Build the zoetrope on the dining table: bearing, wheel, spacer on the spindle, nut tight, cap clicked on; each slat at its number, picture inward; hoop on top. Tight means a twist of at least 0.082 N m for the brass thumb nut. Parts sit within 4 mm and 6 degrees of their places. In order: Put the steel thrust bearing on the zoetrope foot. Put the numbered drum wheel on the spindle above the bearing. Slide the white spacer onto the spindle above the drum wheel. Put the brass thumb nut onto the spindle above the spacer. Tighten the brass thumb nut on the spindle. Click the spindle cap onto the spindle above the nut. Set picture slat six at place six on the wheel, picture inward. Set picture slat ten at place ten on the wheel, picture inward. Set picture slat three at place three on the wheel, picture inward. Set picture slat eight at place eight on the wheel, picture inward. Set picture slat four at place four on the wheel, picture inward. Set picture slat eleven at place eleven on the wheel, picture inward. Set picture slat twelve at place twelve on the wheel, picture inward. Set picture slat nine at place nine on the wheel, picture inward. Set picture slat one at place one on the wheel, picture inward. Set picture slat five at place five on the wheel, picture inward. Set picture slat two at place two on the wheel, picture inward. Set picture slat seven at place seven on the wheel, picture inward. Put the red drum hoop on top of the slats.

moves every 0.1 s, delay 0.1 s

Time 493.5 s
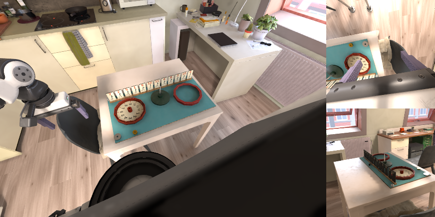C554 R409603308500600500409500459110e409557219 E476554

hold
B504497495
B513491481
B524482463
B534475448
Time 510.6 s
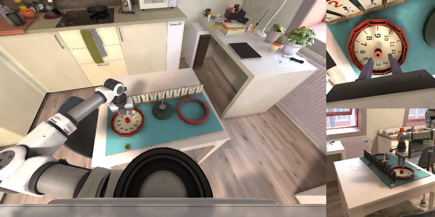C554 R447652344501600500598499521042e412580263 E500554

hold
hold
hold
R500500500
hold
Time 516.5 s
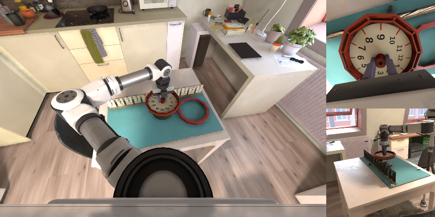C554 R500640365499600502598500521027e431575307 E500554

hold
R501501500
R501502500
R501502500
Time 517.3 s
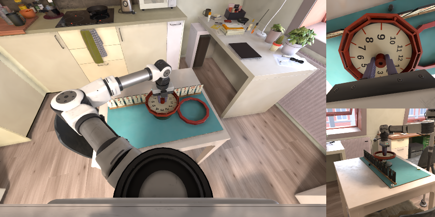C554 R500640364499600502597500522027e431575306 E500554

R500501500499500500500
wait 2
R500501500
hold
R500502500
hold
R499501500499500499500
R500501501
R501501500499499500500
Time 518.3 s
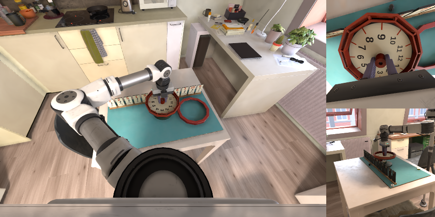C554 R500641364499600502597500523027e431575306 E500554

hold
hold
R500501500
R500502500499500499500
hold
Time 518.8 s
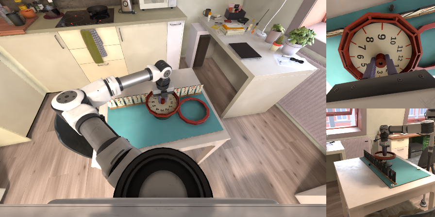C554 R500641364499600502597501524026e431575307 E500554

R501502500499500499500
R501502500
R501502500499500499500
R500501500
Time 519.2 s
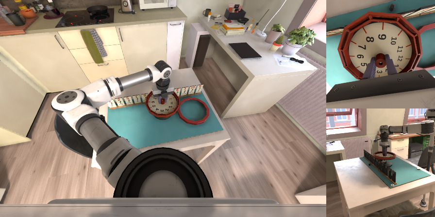C554 R500641364499600502597500525026e431576306 E500554

hold
R500501500499500500500
R500499500500500500500
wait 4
R500506500
R500514500
R500522500
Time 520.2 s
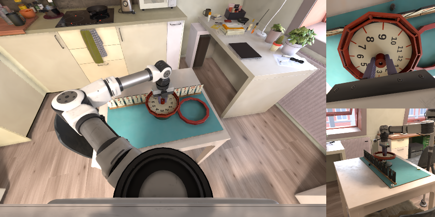C554 R500641364499600501597500525026e431576307 E500554

R500530500
R500535500
R500538500
R500503503499500500500
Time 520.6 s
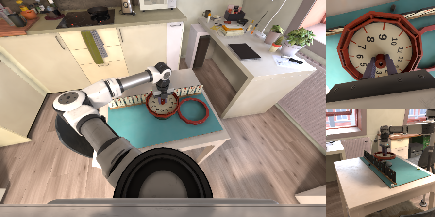C554 R500643366500600503596500527027e431577308 E500554

hold
hold
R500503502500501500500
hold
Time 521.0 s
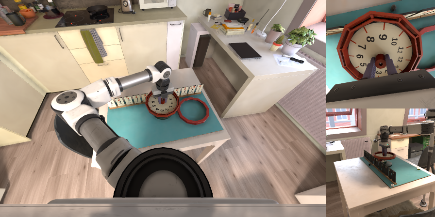C554 R500642365500600503596500528026e431576306 E500554

hold
R500502501
R500501500
hold
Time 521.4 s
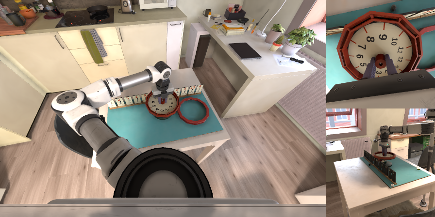C554 R500642364500600503596500528026e431576306 E500554

R500500500
R500498499
R499498497
R498498495
R498498493
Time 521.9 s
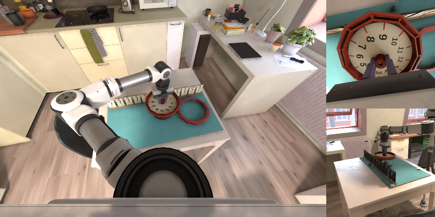C554 R500642364500600503596499528026e431576305 E500554

R497498492
R497498491
R497499490
R497499490
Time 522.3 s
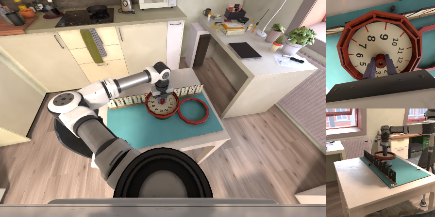C554 R499642363501600505596498527026e429576304 E500554

hold
R498501492
hold
hold
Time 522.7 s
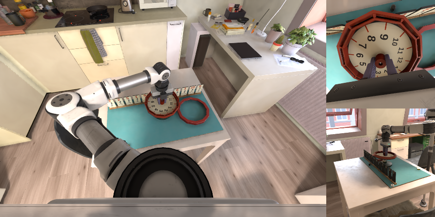C554 R499641363501600506596498527026e429575303 E500554

R498501494
R499501496
R500501498
R500499499
R500498500
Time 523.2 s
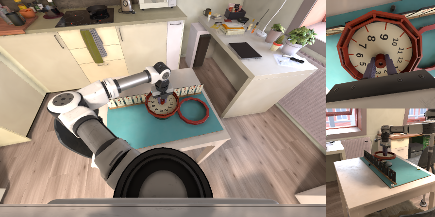C554 R500642363500600504596499527026e430576304 E500554

R500496501
R500490501499500500500
R500484501497500500500
R500479500495500499500
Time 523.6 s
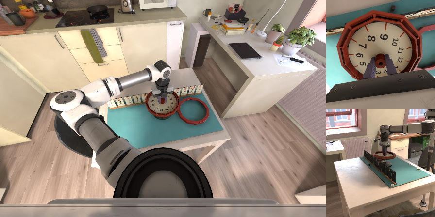C554 R500640364500600502596500527026e431575306 E500554

R500476499493501498500
R493474497
R485476493498500500500
R469485486
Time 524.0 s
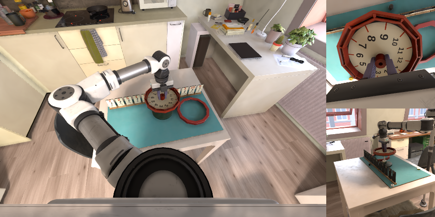C554 R499631364502600494597500526026e432571306 E500554

R454498480
R443511476e470510452
R440520474
R441527474
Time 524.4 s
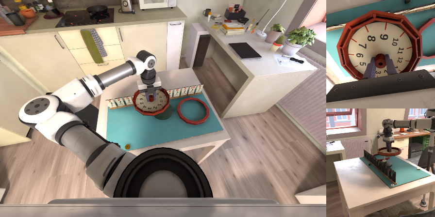C554 R481629356501600494596500526026e421570292 E500554

R443533475
R448540478
R455547481
R468548486
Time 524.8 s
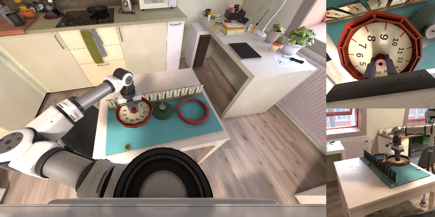C554 R457644346502600494596500526026e413577271 E500554

R482544492
R493531496
R498518499
R500507500
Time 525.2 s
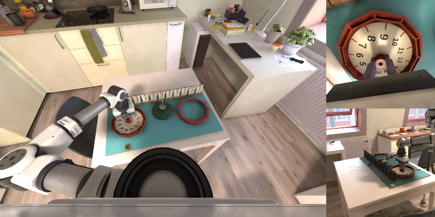C554 R448662342501600494596500526026e412585264 E500554

hold
hold
R500500500
hold
hold
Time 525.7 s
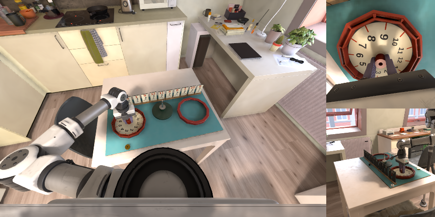C554 R447664342501600494597500526026e412586265 E500554

hold
R500499500
hold
hold
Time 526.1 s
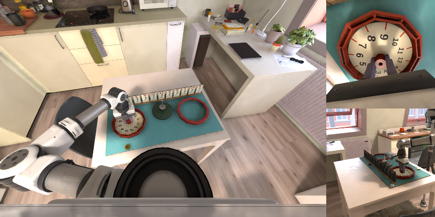C554 R447664342501600494596500526026e412586265 E500554

hold
R500500500500500500513
hold
hold
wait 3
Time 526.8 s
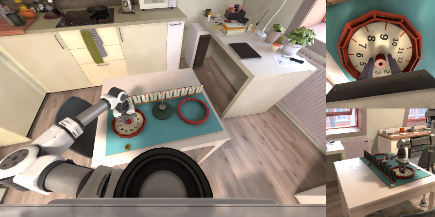C554 R447664342501600494596500526039e412586265 E500554

R500499500
R500493500
R501484500
R502466501
R505450503
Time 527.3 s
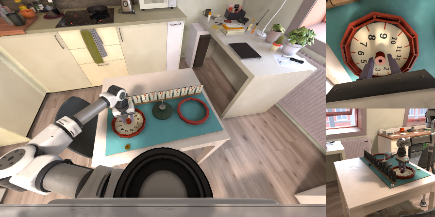C554 R448659342502600494596500526039e412584264 E500554

R515442507500501500500
R526443511501501500500
R540453517501502500500
R551465523501502500500e512487542
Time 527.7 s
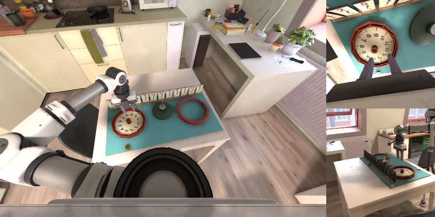C554 R456635345501600495597500526039e412573268 E500554

R559481527502502500500
R563493528502502500500
R564503527502502501500
R561510526502502501500
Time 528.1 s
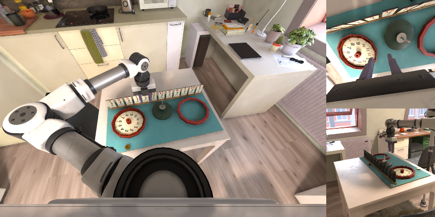C554 R481628356500600497598500522039e420569288 E500554

R548519521502502500500
R533527514
R516536507
R505543503501500500500
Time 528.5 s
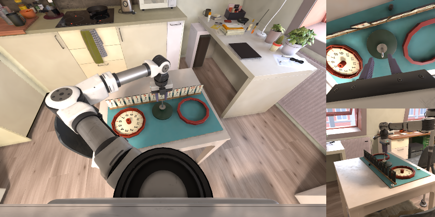C554 R499637364500600499598500520039e431571306 E500554

R500538500
R500527499
R500514500
hold
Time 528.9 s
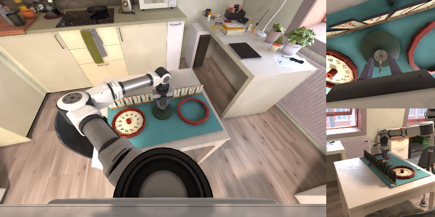C554 R500652364500600500598501520039e432579307 E500554

hold
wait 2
R500500500500500500461
hold
hold
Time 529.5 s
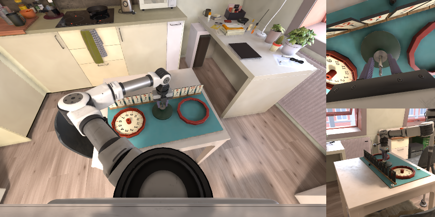C554 R500652364500600500598500520037e432579307 E500554

hold
hold
hold
R500497500
R500493500
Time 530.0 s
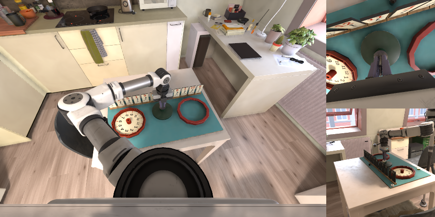C554 R500652364500600500598500520009e432579307 E500554

R499488498
R498485493e495497494
R497483487e491496490
R496486480
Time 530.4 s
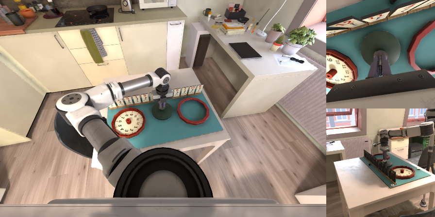C554 R499651362500600499598501520009e431579305 E500554

R496484478
R497485481
R498492488
R499500494
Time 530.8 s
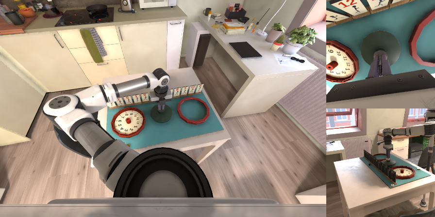C554 R498646355500600499598501520009e427576301 E500554

R500501499
R500500499
R500497499
hold
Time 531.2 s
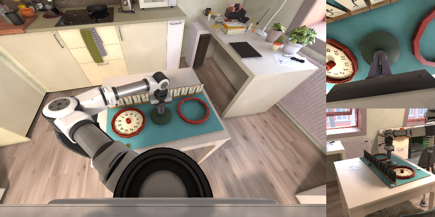C554 R497650353500600500598500520009e427578300 E500554

R500492500
hold
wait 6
R500500499501500500527
hold
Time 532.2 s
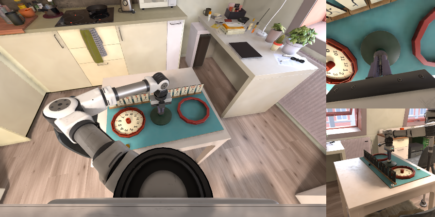C554 R497650353500600500598500520009e427578300 E500554

R500500499500500500500
hold
hold
hold
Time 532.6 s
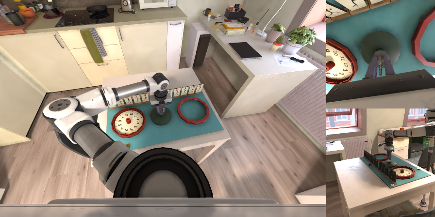C554 R497650354500600500598500520026e427578300 E500554

hold
hold
R500499500500500500506
R500493500
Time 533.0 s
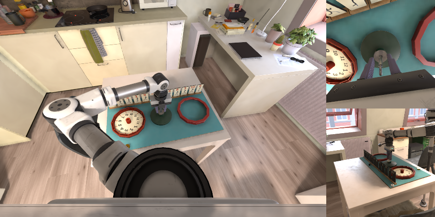C554 R497651353500600500598500520042e427578300 E500554

R500484500
R500471500
R498461499
R492463498
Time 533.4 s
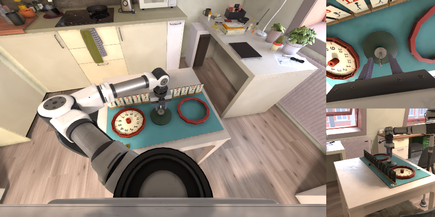C554 R497642353500600500598500520042e426575300 E500554

R484473497
R471487494
R458500490
R449513487
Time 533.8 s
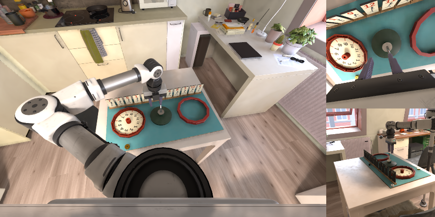C554 R488632351500600500598500520042e422568293 E500554

R445522487e481514456
R444528487
R445531487500499500500
R450530488
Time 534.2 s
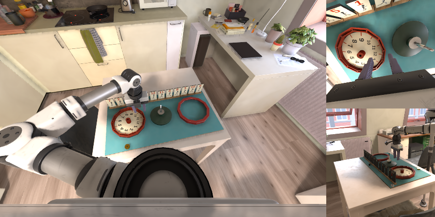C554 R465642346500600500598500520042e414573275 E500554

R456527490
R468520493
R481513495500500500500
R492506498
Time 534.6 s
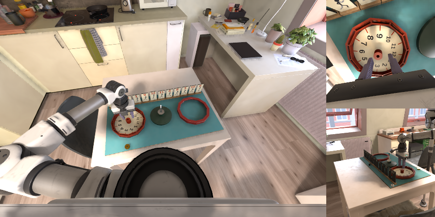C554 R449652342500600500598500521042e411577262 E500554

hold
R499499500
hold
hold
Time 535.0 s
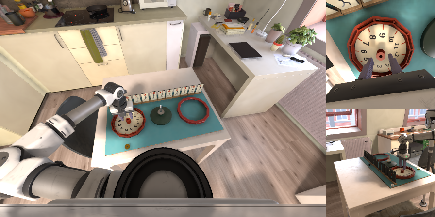C554 R447653342500600500598500521042e411578261 E500554

hold
hold
hold
R501501501
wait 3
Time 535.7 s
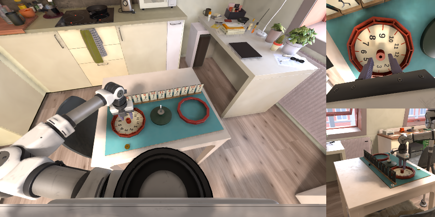C554 R447653342500600500598500521042e411578261 E500554

R500504500
R500509501
R501514501
R500516500
R500515500
